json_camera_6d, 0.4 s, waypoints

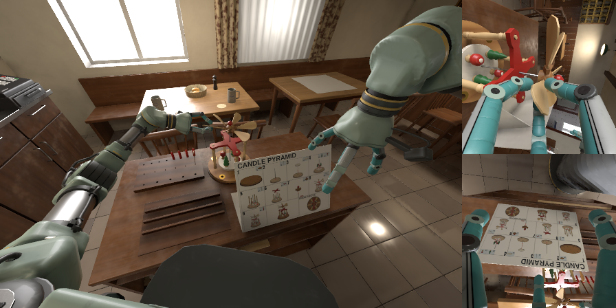R 260 29 379, 0 73 68, -99 -10 11, 142, tips 0 -82 147, 71 41 147, -71 41 147. L -100 -126 706, 88 5 48, 12 -99 -12, 19, tips 0 18 147, 15 -9 147, -14 -9 147. Base. Head 9 43. Camera 670, 0 -73 -68
{"right": {"position": [0.260, 0.029, 0.379], "rotation": [-0.150, 0.672, -0.725, -0.989, -0.101, 0.111], "gripper": 0.142, "thumb": [0.000, -0.082, 0.147], "index": [0.071, 0.041, 0.147], "middle": [-0.071, 0.041, 0.147]}, "left": {"position": [-0.100, -0.126, 0.706], "rotation": [-0.469, -0.166, 0.868, 0.120, -0.985, -0.123], "gripper": 0.019, "thumb": [0.000, 0.018, 0.147], "index": [0.015, -0.009, 0.147], "middle": [-0.014, -0.009, 0.147]}, "base": [0.000, 0.000, 0.000], "head": [0.151, 0.745]}

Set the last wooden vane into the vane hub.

{"right": {"position": [0.260, 0.029, 0.378], "rotation": [-0.150, 0.672, -0.725, -0.989, -0.101, 0.111], "gripper": 0.142, "thumb": [0.000, -0.082, 0.147], "index": [0.071, 0.041, 0.147], "middle": [-0.071, 0.041, 0.147]}, "left": {"position": [-0.090, -0.162, 0.743], "rotation": [-0.422, -0.448, 0.788, 0.444, -0.860, -0.251], "gripper": 0.019, "thumb": [0.000, 0.018, 0.147], "index": [0.015, -0.009, 0.146], "middle": [-0.015, -0.009, 0.147]}, "base": [0.000, 0.000, 0.001], "head": [0.151, 0.745]}
